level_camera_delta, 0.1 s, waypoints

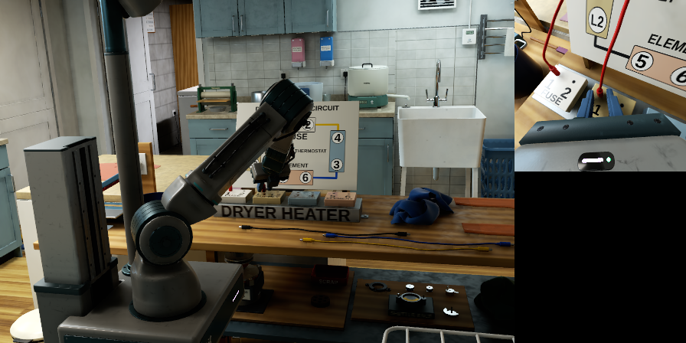R 0 472 1642, -21 70 69, 96 0 29, 23. Base. Camera 556, -1 25 97, 100 5 0

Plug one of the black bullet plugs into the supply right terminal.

R503491488500500500500 B500500500
